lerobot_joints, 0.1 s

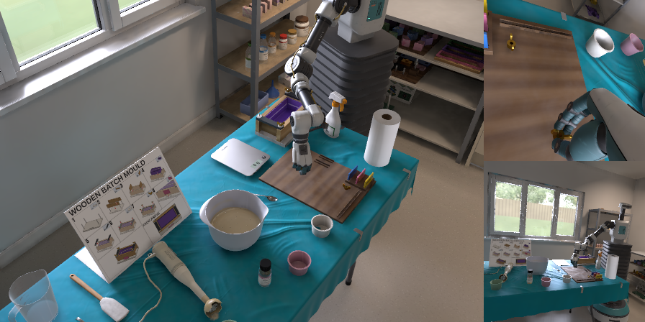R joints 15 45 66 42 -64 2, 419 -589 62, -24 7 -97, 92 -31 -25, 8, tips 16 33 125, 23 56 125, 6 56 125, -10 42 59, -21 41 54. Torso joints 407. Base. Camera 1586 -1523 1434, -65 36 -67, 48 88 0
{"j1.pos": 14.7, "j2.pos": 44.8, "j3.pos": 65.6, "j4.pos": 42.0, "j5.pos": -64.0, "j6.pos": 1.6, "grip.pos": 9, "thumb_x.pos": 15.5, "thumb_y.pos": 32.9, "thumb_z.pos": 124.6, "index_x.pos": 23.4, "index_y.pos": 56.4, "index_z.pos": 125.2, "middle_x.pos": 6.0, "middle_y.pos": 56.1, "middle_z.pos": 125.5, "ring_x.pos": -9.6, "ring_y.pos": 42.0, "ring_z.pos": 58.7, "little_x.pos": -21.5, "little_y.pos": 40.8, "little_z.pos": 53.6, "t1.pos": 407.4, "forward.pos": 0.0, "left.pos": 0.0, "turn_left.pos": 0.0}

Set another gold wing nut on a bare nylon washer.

{"j1.pos": 14.6, "j2.pos": 44.8, "j3.pos": 65.7, "j4.pos": 41.9, "j5.pos": -64.0, "j6.pos": 1.7, "grip.pos": 0, "thumb_x.pos": 16.1, "thumb_y.pos": 39.7, "thumb_z.pos": 123.1, "index_x.pos": 22.8, "index_y.pos": 53.5, "index_z.pos": 124.3, "middle_x.pos": 5.8, "middle_y.pos": 51.6, "middle_z.pos": 123.6, "ring_x.pos": -9.7, "ring_y.pos": 41.3, "ring_z.pos": 59.4, "little_x.pos": -21.0, "little_y.pos": 40.3, "little_z.pos": 54.5, "t1.pos": 407.4, "forward.pos": -55.2, "left.pos": -7.7, "turn_left.pos": -2.1}
